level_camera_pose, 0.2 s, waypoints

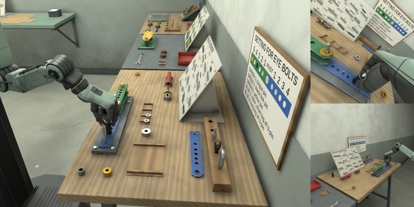R -188 544 796, 3 100 0, 100 -3 -8, 9, tips 19 36 149, 21 76 150, 8 54 76, -13 51 68. Base. Camera 626, -1 50 86, 100 1 0
R453636449503600500600497492009t500500500i500500500m500500500r500500500 B500500500

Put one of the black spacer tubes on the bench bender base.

R453636449503600500600497492012t500497500i499503500r500499501
